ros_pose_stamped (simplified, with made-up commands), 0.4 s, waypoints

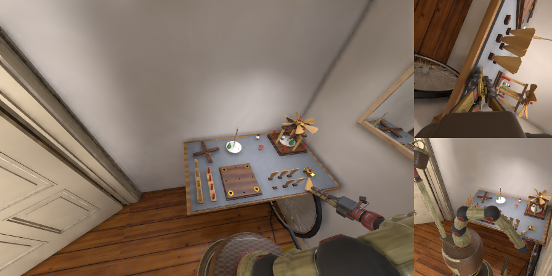R 401 -426 47, 79 34 -50, 30 49 82, 2. Base. Camera 53 187 829, 69 2 -72, 2 -100 0
pose: {position: {x: 0.4011, y: -0.4264, z: 0.0472}, orientation: {x: 0.346, y: 0.795, z: 0.365, w: 0.340}}
gripper: {position: 0.0017}
base: {forward: 0.0000, left: 0.0000, turn_left: 0.000}

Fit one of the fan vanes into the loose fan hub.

pose: {position: {x: 0.4149, y: -0.4307, z: 0.0427}, orientation: {x: 0.345, y: 0.795, z: 0.363, w: 0.342}}
gripper: {position: 0.0004}
base: {forward: 0.0004, left: 0.0002, turn_left: 0.000}
